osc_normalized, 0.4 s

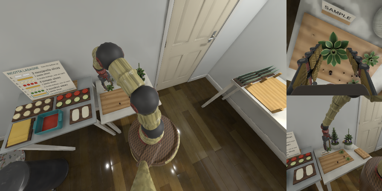R 624 -171 157, 1 0 -100, -19 -98 -1, 60. Base. Camera 15 132 959, 27 -43 -86, -84 -54 0

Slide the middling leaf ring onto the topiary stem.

[-0.141, -0.283, 0.258, 0.005, -0.003, -0.127, 0.11, 0.000, 0.000, 0.000]
